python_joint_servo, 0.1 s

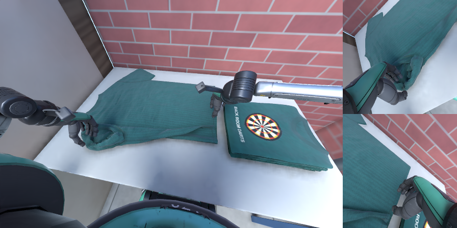R joints 103 47 -107 119 -127 69 -97, 483 -105 874, -8 1 -100, 100 -1 -8, 41, tips 15 19 124, 21 74 125, 4 75 125, -13 75 121, -28 77 109. L joints -33 45 46 143 62 -98 15, 268 365 882, -37 0 -93, -93 1 37, 36, tips 15 -21 124, 21 -72 125, 4 -72 125, -12 -73 121, -28 -74 109. Torso joints 230. Base. Head 10 45. Camera 140 14 1272, 59 12 -80, 17 -98 -2
right.servo_j([1.800, 0.816, -1.876, 2.083, -2.214, 1.207, -1.689])
right.gripper.move(0.041)
right.move_thumb(0.015, 0.019, 0.124)
right.move_index(0.021, 0.074, 0.125)
right.move_middle(0.004, 0.075, 0.125)
right.move_ring(-0.013, 0.075, 0.121)
right.move_little(-0.028, 0.077, 0.109)
left.servo_j([-0.574, 0.785, 0.797, 2.499, 1.079, -1.706, 0.260])
left.gripper.move(0.036)
left.move_thumb(0.015, -0.021, 0.124)
left.move_index(0.021, -0.072, 0.125)
left.move_middle(0.004, -0.072, 0.125)
left.move_ring(-0.012, -0.073, 0.121)
left.move_little(-0.028, -0.074, 0.109)
torso.move(0.230)
base.move(0.000, 0.000, 0.000)
head.move(0.175, 0.784)

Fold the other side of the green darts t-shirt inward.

right.move_thumb(0.015, 0.018, 0.124)
left.servo_j([-0.563, 0.750, 0.820, 2.506, 1.065, -1.658, 0.228])
left.move_thumb(0.015, -0.020, 0.124)
left.move_index(0.021, -0.073, 0.125)
left.move_middle(0.004, -0.073, 0.125)
